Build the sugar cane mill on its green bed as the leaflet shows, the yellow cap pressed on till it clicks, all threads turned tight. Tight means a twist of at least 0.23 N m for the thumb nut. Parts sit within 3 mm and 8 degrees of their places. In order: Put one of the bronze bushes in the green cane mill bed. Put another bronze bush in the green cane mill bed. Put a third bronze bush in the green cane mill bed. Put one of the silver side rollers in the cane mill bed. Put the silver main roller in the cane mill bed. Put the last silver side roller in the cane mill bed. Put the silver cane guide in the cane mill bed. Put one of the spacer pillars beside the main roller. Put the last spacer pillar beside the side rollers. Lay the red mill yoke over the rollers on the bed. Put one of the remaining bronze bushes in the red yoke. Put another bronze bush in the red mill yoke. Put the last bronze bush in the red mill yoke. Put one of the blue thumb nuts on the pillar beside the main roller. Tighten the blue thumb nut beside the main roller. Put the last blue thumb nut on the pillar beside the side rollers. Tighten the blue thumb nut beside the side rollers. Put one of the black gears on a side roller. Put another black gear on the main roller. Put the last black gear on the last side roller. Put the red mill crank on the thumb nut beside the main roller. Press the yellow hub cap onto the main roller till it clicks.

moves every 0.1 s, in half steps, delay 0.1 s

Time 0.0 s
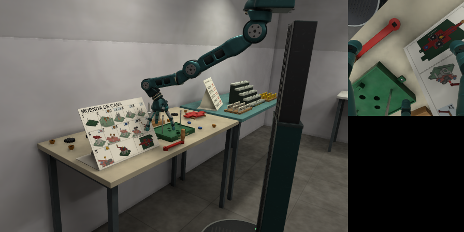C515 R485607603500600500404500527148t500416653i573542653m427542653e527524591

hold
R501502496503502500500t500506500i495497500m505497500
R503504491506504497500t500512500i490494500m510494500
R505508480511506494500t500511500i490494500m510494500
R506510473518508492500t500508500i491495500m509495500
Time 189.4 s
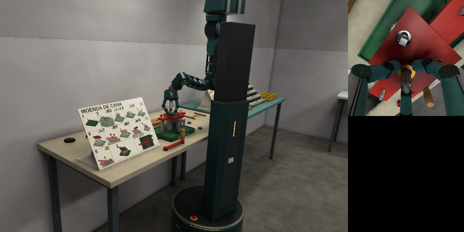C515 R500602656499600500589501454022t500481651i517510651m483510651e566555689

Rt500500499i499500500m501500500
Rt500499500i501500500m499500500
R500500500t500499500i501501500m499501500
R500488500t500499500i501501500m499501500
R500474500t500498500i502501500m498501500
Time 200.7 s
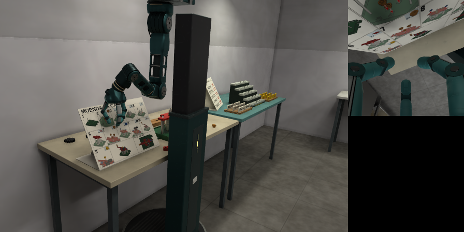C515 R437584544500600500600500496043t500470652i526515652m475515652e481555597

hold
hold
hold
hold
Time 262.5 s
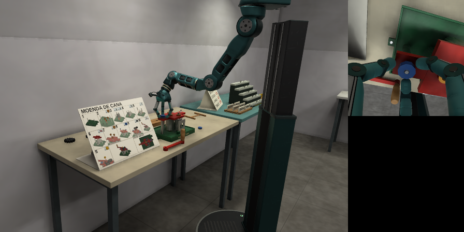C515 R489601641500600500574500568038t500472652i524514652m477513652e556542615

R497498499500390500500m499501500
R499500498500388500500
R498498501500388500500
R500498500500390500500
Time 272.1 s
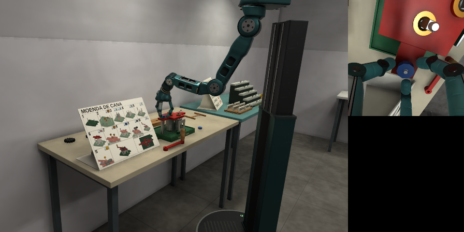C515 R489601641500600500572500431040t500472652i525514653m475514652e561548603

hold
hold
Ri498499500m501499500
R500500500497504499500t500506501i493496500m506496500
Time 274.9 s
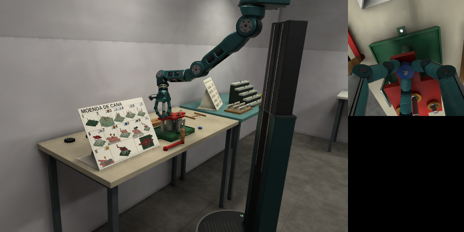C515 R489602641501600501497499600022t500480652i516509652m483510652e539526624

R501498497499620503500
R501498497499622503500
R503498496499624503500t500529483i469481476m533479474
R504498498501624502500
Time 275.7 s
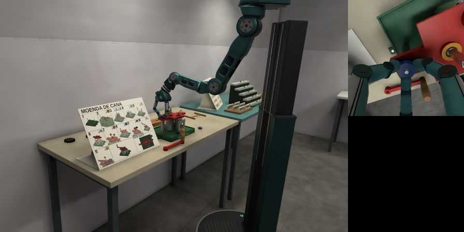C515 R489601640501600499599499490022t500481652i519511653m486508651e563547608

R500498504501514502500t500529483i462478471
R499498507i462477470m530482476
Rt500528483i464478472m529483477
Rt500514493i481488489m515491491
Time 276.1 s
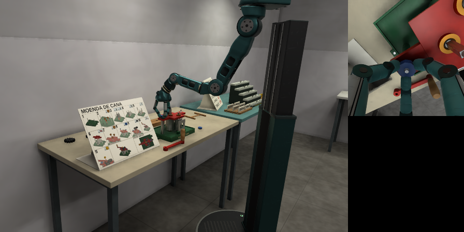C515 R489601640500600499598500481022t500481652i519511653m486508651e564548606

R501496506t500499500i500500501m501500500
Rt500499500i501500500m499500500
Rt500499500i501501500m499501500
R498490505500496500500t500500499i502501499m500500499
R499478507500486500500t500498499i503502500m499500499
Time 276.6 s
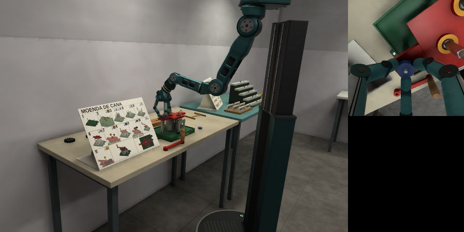C515 R489601641500600499598500480027t500477653i520512653m483510652e564548606

R500464513501474502500t500492499i507504499m493504499
R504454520500462500500t500493500m491505500
R508452527500448500500i503502500m493504501
R511452537500438500500t500499501
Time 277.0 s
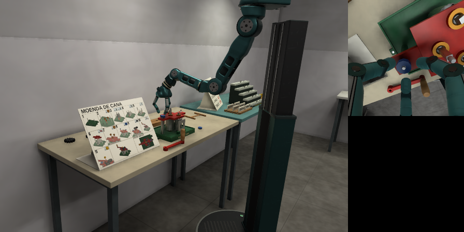C515 R489594644500600500600500497040t500471652i525515652m477513651e562547609

R518460542499434498500
R526466548501434497500
R528478551502434499500
R529488555502434499500
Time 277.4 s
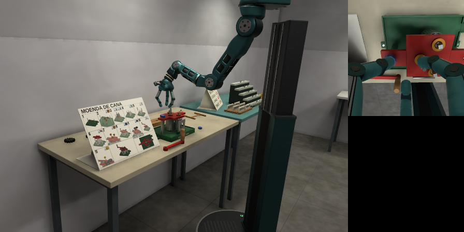C515 R493585652500600501590499543044t500470653i526515653m474515652e558542618

R529498557501434497500
R528508560501434497500
R527514563504434498500
R526518565504432500500
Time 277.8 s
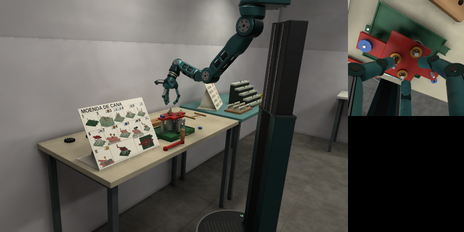C515 R499585664500600502559498580044t500470653i526515653m474515652e555534630

R527518563504432500500
R530518559506434499500
R535516552506434499500
R539514547509432500500
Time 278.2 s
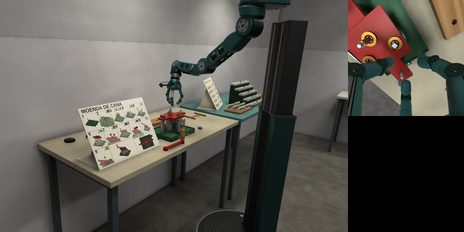C515 R505589678499600505514495599044t500470653i526515653m474515652e550521642

R543512543509432500500
R545514537509434500500
R545516533507434501500
R546522525506434499500
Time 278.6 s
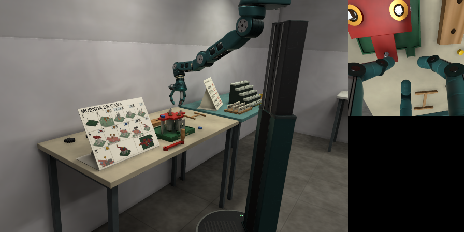C515 R514592688495599510466489593044t500470653i526515653m474515652e549514648

R547524520507434496500
R548526513507434496500
R549526507504432495500
R549524503503432494500
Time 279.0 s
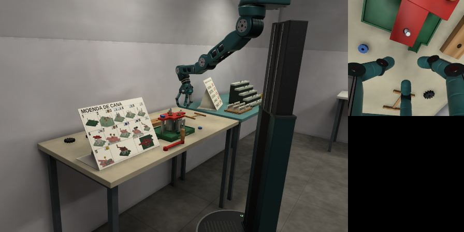C515 R524597692491599510426486566044t500470653i526515653m474515652e553519646

R546522498503434494500
R545524494502434492500
R544528492501434490500
R538532491500434491500
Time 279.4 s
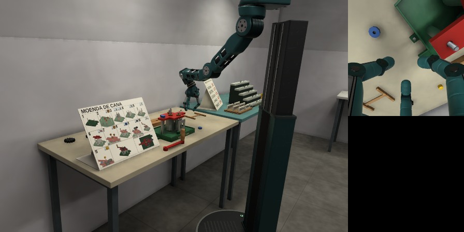C515 R534602693491599507403489523044t500470653i526515653m474515652e559531639

R535536493500434491500
R535538493499434489500
R533542494499434489500
R531544495498434492500
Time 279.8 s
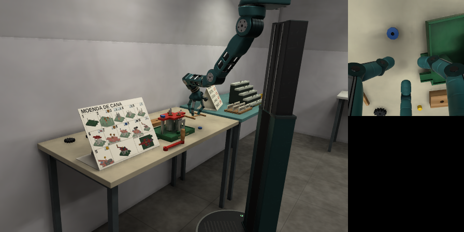C515 R542609691495600503403496474044t500470653i526515653m474515652e565538631

R533546494499434494500
R534548495500434496500
R530550493499440498500
R526552493500450500500
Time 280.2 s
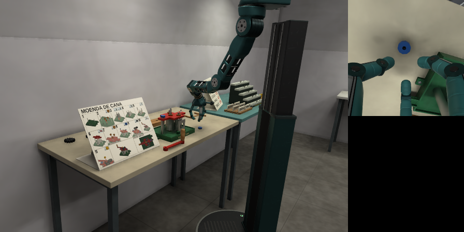C515 R549619690500600500427500432044t500470653i526515653m474515652e571544624

R518552495501466502500
R508550498
R502540499
R500528500
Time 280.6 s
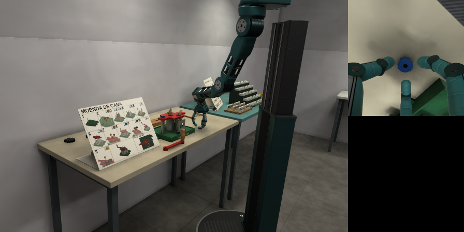C515 R553630689500600499447499415044t500470653i526515653m474515652e575546622

R500516500
hold
hold
R500502500502500499500t500504500i497498500m502499500
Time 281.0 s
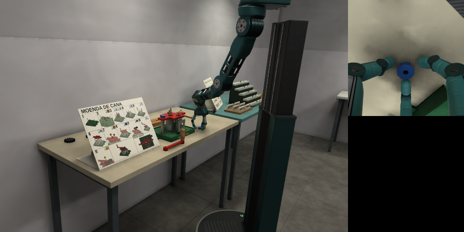C515 R553633689500600500447499415044t500470653i526515653m474515652e574545624

R498502501501498497500t500509500i492495500m507496500
Rt500511500i489494500m510494500
Rt500506498i492495497m507496498
Rt500518491i478487487m522487488
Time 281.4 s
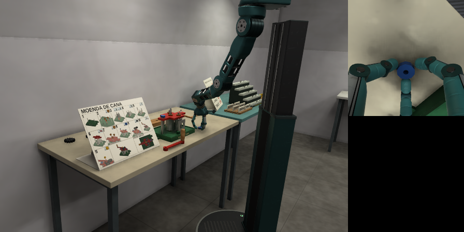C515 R553633689501600500448500415033t500476653i522513653m478513652e573545624

Rt500527484i468481476m531482477
Rt500529483i466480475m533481475
R500498500i466480474
R499492498
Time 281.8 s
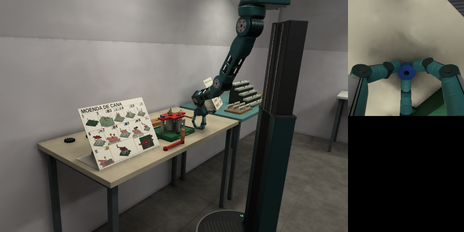C515 R553634689501600500448500415022t500481651i518510651m484509650e573545624

R496482497500498500500
R492466498500490500500
R485452497500484500500
R476438493500476500500
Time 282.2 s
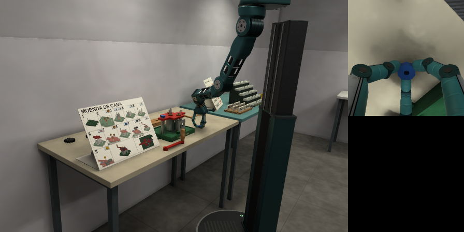C515 R552630689501600500450500413022t500481651i518510651m484509650e574547621

R467428490498470501500
R465428489498466501500
R465432489500466500500t500529483i466479473
R463436490500466500500
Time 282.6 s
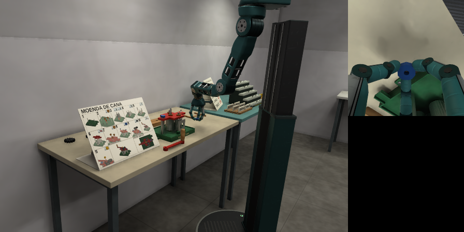C515 R546616687500600500469500405022t500481651i518510651m484509650e576549616

R460438490498466501500
R458442489498466501500
R455448488498466501500
R449452486500466500500
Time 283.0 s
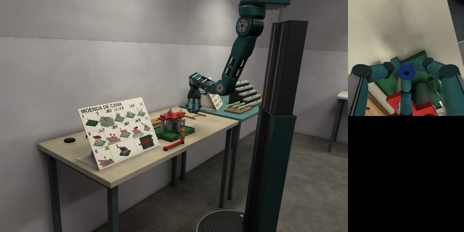C515 R538602685500600500494500400022t500481651i518510651m484509650e576549614

R447456486500466500500
R444462485500466500500i466479473
R446468484498466501500i466479473
R449478485500468500500i466479473
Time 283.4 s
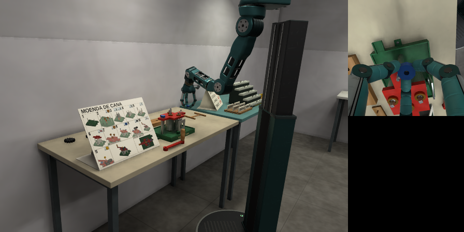C515 R528594682501600500516500401022t500481651i518510651m484509650e572548615

R454490486500474500500i466479473
R469506489500484500500i466479473
R486514496498492501500i466478473
R497514499i466478473
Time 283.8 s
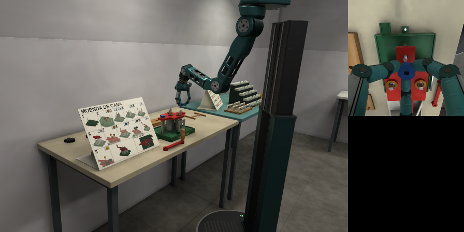C515 R517591679501600500538500407022t500481651i518510651m484509650e568547616

R501504502501500502500i466478473
Ri466478473
Ri466478473
R499502498i466478473
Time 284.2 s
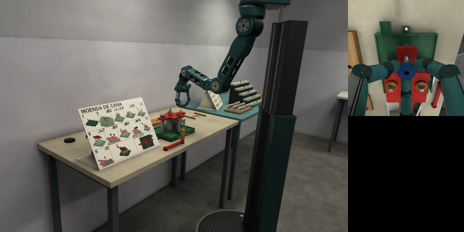C515 R517592679500600500539500408022t500481651i518510651m484509650e569547615

R500512500i466478473
R500524500i466478473
R501532502i466478473
R500532500i466478473
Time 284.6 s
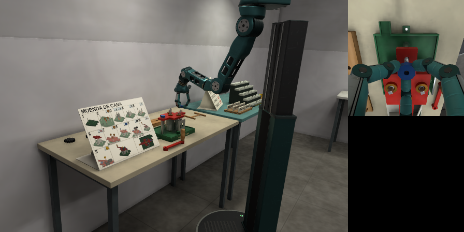C515 R517595679500600500539500408022t500481651i518510651m484509650e569547615

R502520499i466478473
Ri466478473
Ri466478473
Ri466478473
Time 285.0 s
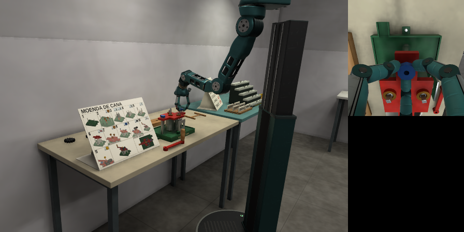C515 R517599679500600500539500408022t500481651i518510651m484509650e569548615

R500502500t501529482i466478473
R500508500i466477473m531482477
R500512500i466477473
R500510500i466477473
Ri467477473
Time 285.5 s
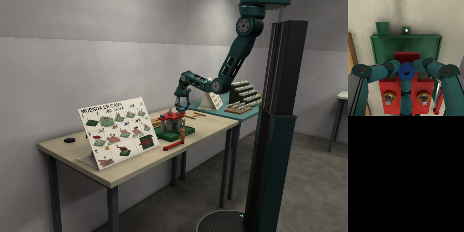C515 R517600679500600500539500408022t500481651i518510651m484509650e569548615

Ri466477473
Ri467477473
R499500498500504500500t501528483i467477474
R499498498500520500500t501527484i468478475m530483478
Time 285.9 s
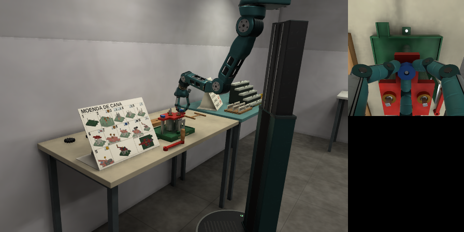C515 R517601679500600501538500408022t500481651i518510651m484509650e569548615

R499496498500542500500t501527484i468478475m530483479
R499496498498574501500t501527484i469478475
R499496498498600501500t501527484i469478475m529483479
R499496498500614500500t501527484i469478476
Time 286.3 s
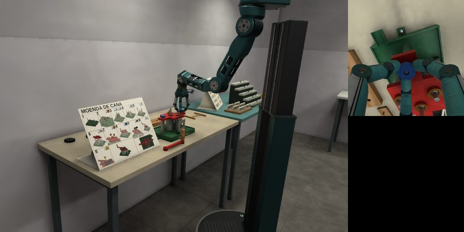C515 R517601679500600500500500400022t500481651i518510651m484509651e566546616

R499496498502618499500t501526485i469478477m529484480
R499496498502618499500t501526485i470478477
R499496498500618500500t501526485i470478477m528484480
R499496498500618500500t501526485i470478477
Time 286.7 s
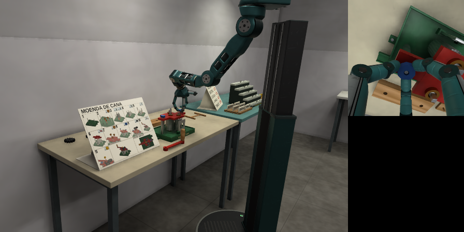C515 R517601679500600501432500427022t500481651i518510651m484509651e555539623

R499496498498618501500t501526485i470478477m528484481
R499496498498618501500t501526485i470478477
R498496496501618502500t501526485i470478477
R498496496503618505500i471478478
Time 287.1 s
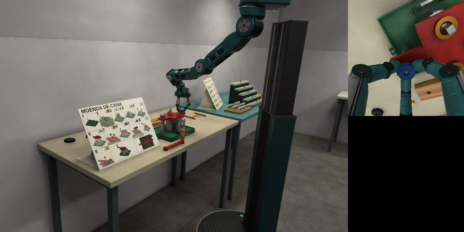C515 R518601679500600501401499514022t500481651i518510651m484510651e546524635

R498496496501616506500t501525486i471479478
R499496498498616505500t501525486i471479478m528484481
R499496498497616504500t501525486i471479478
R497496499496616500500t501525486i471479478
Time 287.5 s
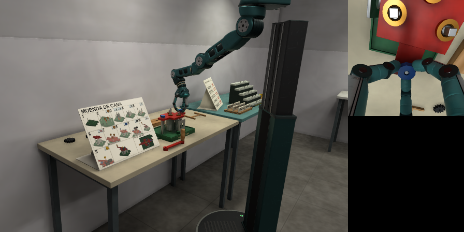C515 R518601679499600503446496584022t500481651i518510651m483510651e547516644

R497496499494616501500t501524486i471479478m527484481
R497496499496618502500t501524486i472479478
R497496499499616503500t501524486i472479478
R499496498499616503500t501525486i472479479
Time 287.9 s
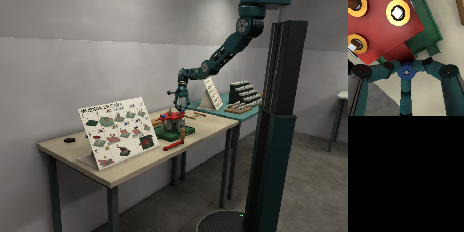C515 R518601679501600501528499596022t500481651i518510651m483510651e557525643

R499496498501616502500t501525486i472479478
R499498498501616502500t501525486i471479478
R499498498501616502500t501524486i471479478
R499496498501616502500t501524486i472479478
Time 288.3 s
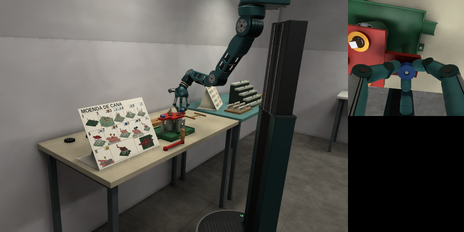C515 R517601679501600500591499542022t500481651i518510651m483510651e567539631

R499496498502616499500t501524486i472479478m526485482
R499498498502614499500t501525486i472479478
R499496498503608501500t501525486i471478478
R499496498503572501500t501525486i471478478
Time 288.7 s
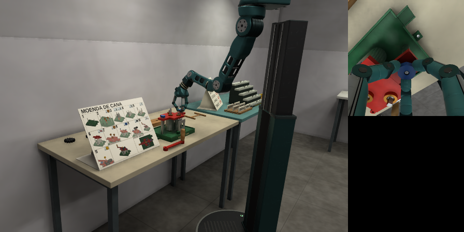C515 R517601679501600499592499461022t500481651i518510651m484509651e572546620

R499496498503528501500t501525486i472478478
Rt501524486i472479479
Rt501524486i472479479
Rt501520490i476483484m521488487
R500496500501498497500t500508497i490493495m509495496
